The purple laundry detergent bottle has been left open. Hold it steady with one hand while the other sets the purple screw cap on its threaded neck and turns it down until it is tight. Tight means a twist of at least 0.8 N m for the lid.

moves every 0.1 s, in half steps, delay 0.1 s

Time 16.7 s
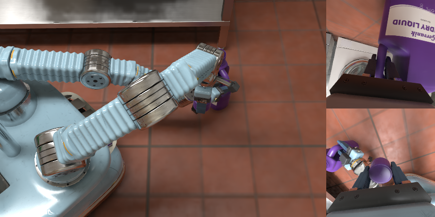C560 R526758409499600499485499401057e490662351 L555797447574546549445500584026e441731419

R520490624503470499500
R518494621503470499500
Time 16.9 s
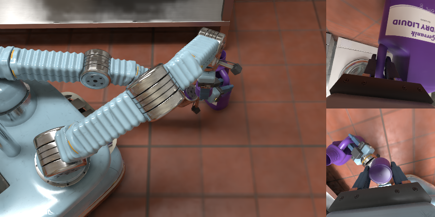C560 R527757418500600499493499400057e492665355 L555797447574546549445500584026e441731419

R518498621501470498500
R519500619501470498500
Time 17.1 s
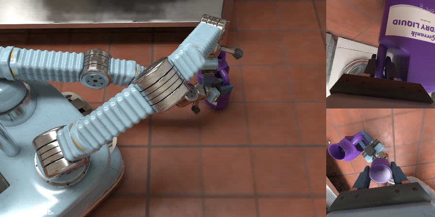C560 R529757430499600500504500400057e494670364 L555797447574546548445500584026e441731419

R516502605501470498500
R513500583501470498500
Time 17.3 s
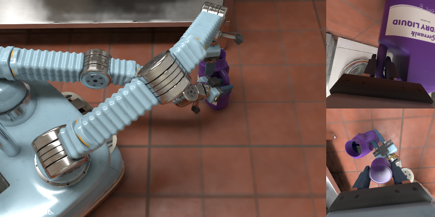C560 R532757445499600500517500401057e495681378 L555797447574546548445500584026e441731419

R510498556501474498500
R506498536503480499500
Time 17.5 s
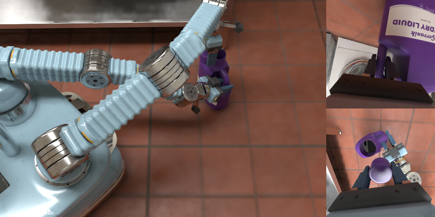C560 R532757451500600499524499403057e495684382 L555797447574546548445500584026e441731419

R502498518503488499500
hold
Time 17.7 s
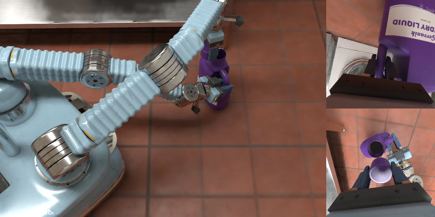C560 R533758456500600500532500405057e494687386 L555797447574546548445500584026e441731419

R500496500
hold
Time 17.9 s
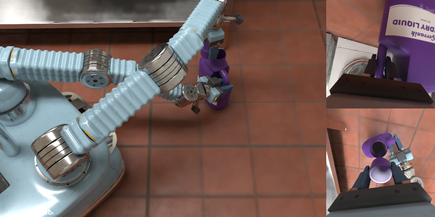C560 R533758456500600500534500406057e494687386 L555797447574546548445500584026e441731419

hold
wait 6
R521498507
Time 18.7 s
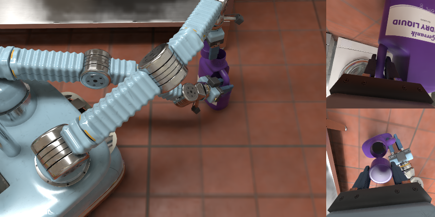C560 R533758456500600500534500406057e494687386 L555797447574546548445500584026e441731419

R541502515
R547510517
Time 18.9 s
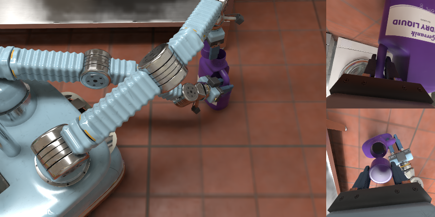C560 R536758457500600500534500406057e494692390 L555797447574546548445500584026e441731419

R540514514
R527514508
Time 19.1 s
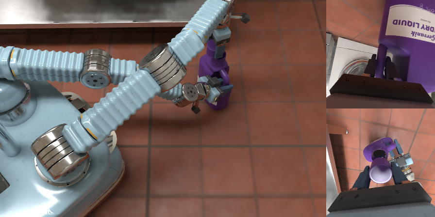C560 R541759458499600500534501406057e493698395 L555797447574546548445500584026e441731419

R516512503
R506510502
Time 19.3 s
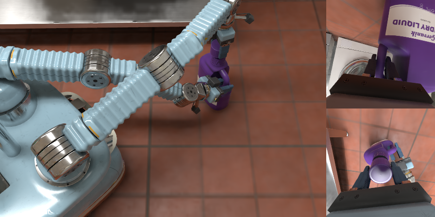C560 R543760459499600500533500406057e493701396 L555797447574546548445500584026e441731419

R499510502
R498512499
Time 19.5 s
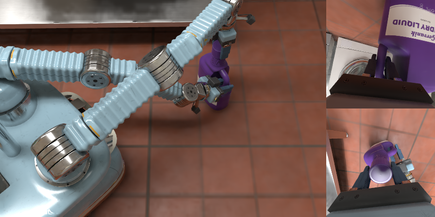C560 R544762459500600500534500406057e492703398 L555797447574546548445500584026e441731419

R498514499
R498510499
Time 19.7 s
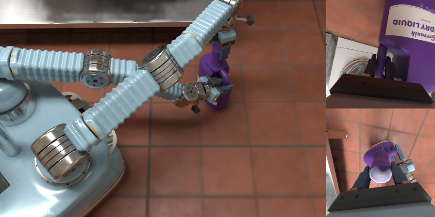C560 R544763459500600500534500406057e492703397 L555797447574546548445500584026e441731419

hold
hold
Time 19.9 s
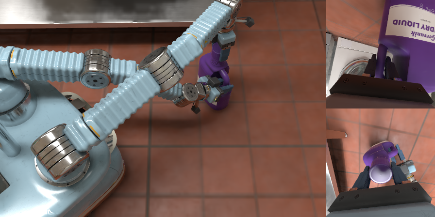C560 R544765459500600500534500406057e493704397 L555797447574546548445500584026e441731419

hold
R498514499
R498532499
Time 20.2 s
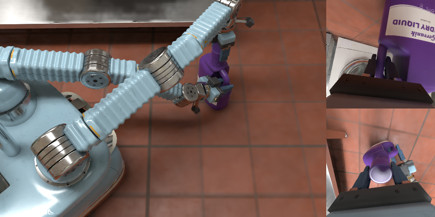C560 R544765459500600500534500406057e493704397 L555797447574546548445500584026e441731419

R499536497
R499526497
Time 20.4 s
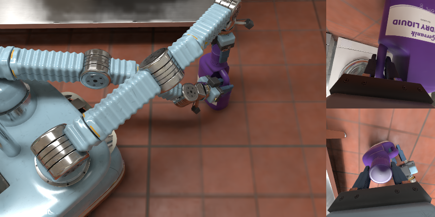C560 R543768459500600500533500406057e493705397 L555797447574546548445500584026e441731419

R500512500
R500502500500504500500
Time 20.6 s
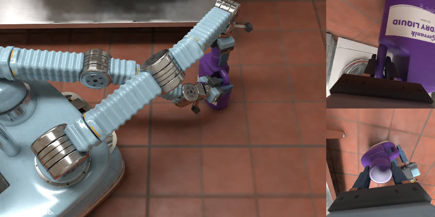C560 R544771459500600500534500406057e494706397 L555797447574546548445500584026e441731419

R498498499500528500500
R498500499500556500500
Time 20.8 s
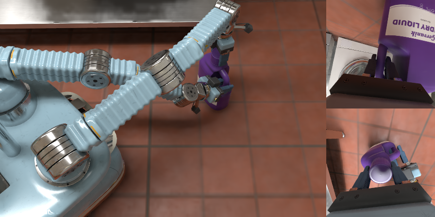C560 R544772459500600500533500406057e493706397 L555797447574546548445500584026e441731419

R498500499500588500500
R498500499500608500500
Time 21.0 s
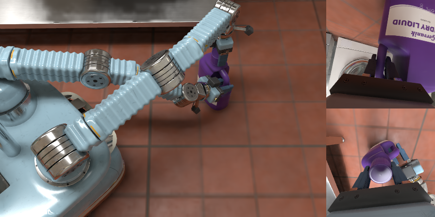C560 R544772459500600500516500401057e493706397 L555797447574546548445500584026e441731419

R498500499500618500500
R498500499500622500500
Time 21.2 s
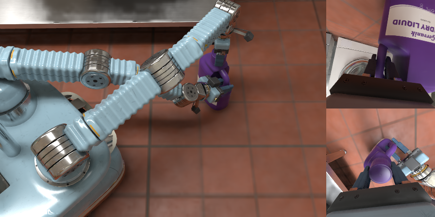C560 R544772459500600500472500404057e493705397 L555797447574546548445500584026e441731419

R498500499500624500500
R498500499500622500500
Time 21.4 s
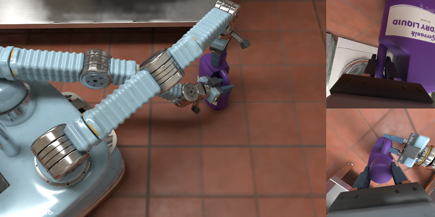C560 R544772459500600500436500423057e493705397 L555797447574546548445500584026e441731419

R500500500500622500500
R499500502500624500500
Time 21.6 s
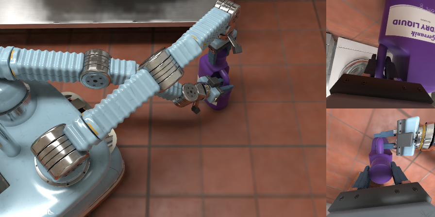C560 R544772459500600500411500455057e492704398 L555797447574546548445500584026e441731419

R499500502500624500500
R498500499500624500500
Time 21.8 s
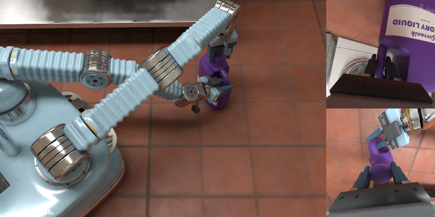C560 R544772459500600500400500495057e492705399 L555797447574546548446500584026e441731419

R498500499500622500500e502508501
R500500500500622500500
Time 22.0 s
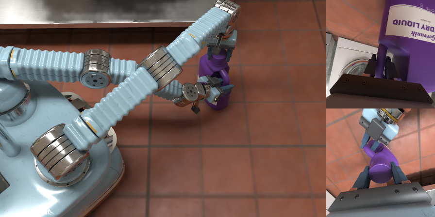C560 R543772459500600500407500536057e492704399 L555797447575546548446500584026e441731419

R500500500500622500500
R500500500500624500500
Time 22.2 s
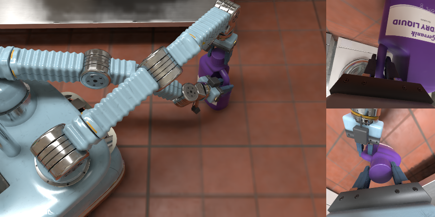C560 R544772459500600500428500570057e491705399 L555797447575546548446500584026e441731419

R498500499501624498500
R500500500501622498500
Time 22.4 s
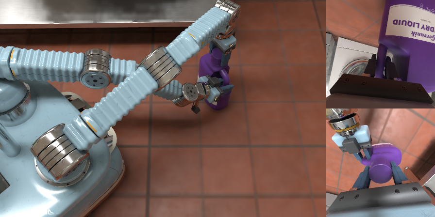C560 R544772459500600500463500593057e491704399 L555797447575546548446500584026e441731419

R500500500500622500500
R500500500500622500500
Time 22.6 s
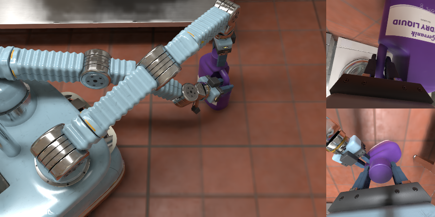C560 R543772459500600500493500600057e491704399 L555797447575546548446500584026e441731419

R500500500501622498500
R501500498501620498500
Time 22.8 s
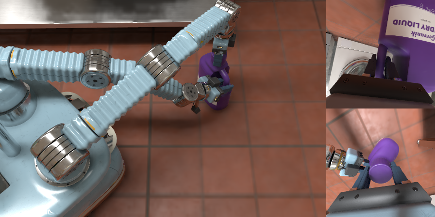C560 R543772459500600500533500594057e490705400 L555797447575546548446500584026e441731419

R501500498500610500500
R501500498500594500500
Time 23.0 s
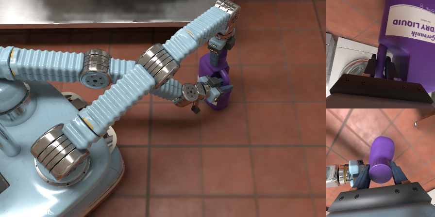C560 R543773459500600500568500573057e490704401 L555797447575546549446500584026e441731419

R498500499500574500500
R496500499500556500500
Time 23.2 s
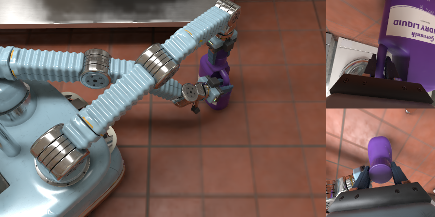C560 R544773459500600500587500549057e490704401 L555797446575546548446500584026e441730418

R494500498500536500500
hold
